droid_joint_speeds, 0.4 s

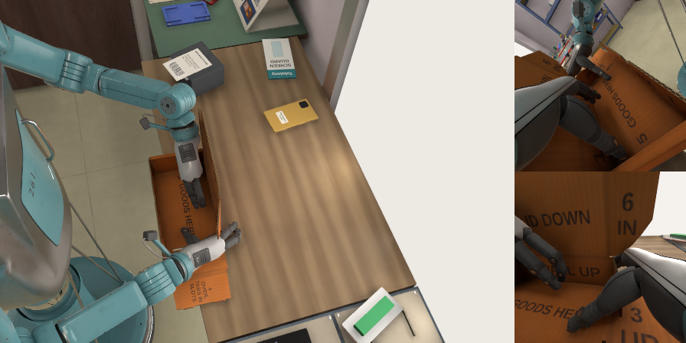R joints -5 9 -17 101 30 -27 27, 436 -61 815, 23 71 -66, 97 -18 14, 96, tips 25 -14 123, 21 106 124, 4 106 125. L joints 32 22 -42 95 59 -72 -56, 425 59 840, 13 -2 -99, 4 100 -1, 96, tips 15 9 124, 21 -103 125, 4 -103 125. Torso joints 356. Base. Camera 330 -554 1883, 21 49 -84, 95 -29 6

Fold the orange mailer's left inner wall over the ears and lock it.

[-0.02, -0.03, 0.04, 0.10, -0.03, -0.12, 0.11, 0.00, -0.003, 0.003, -0.001, 0.000, 0.000, 0.000, 0.000, 0.000, 0.000, -0.04, -0.05, -0.04, -0.23, 0.00, 0.16, -0.20, 0.00, 0.000, 0.000, 0.000, 0.000, 0.000, 0.000, 0.000, 0.000, 0.000, -0.001, 0.000, 0.000, 0.000]
